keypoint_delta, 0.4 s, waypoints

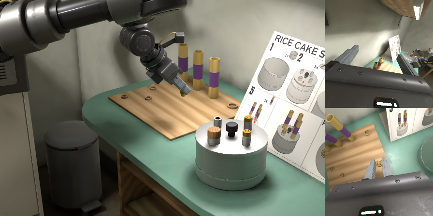R 51 603 1358, 57 77 28, 44 0 -90, 18. L -71 373 1721, 92 7 -38, -38 3 -92, 110. Camera 734, 0 44 90, 100 1 0

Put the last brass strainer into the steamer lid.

R543464371521501459498501488 L500500500500500500500500500
